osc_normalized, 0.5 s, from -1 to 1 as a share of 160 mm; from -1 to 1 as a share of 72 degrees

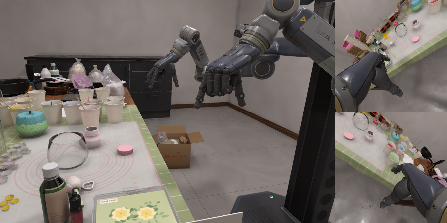R 567 -220 157, 0 0 -100, 100 0 0, 96, tips 15 -12 123, 23 106 124, 6 106 125, -10 40 66, -21 39 60. L 546 243 193, 0 0 -100, -100 0 0, 72, tips 15 12 123, 15 -106 124, 6 -44 74, -10 -40 66, -21 -39 59. Camera 805 706 321, -26 -92 -28, -96 26 2

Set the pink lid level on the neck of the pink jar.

[0.000, 0.000, -0.259, 0.000, 0.000, 0.000, -1.00, 0.000, 0.000, 0.000, 0.000, 0.000, 0.000, 0.000, 0.000, 0.000, 0.000, 0.000, 0.000, 0.000, 0.000, 0.000, -0.002, -0.001, -0.258, 0.000, 0.000, 0.000, -0.50, 0.000, 0.000, 0.000, 0.000, 0.000, 0.000, 0.000, 0.000, 0.000, 0.000, 0.000, 0.000, 0.000, 0.000, 0.000]
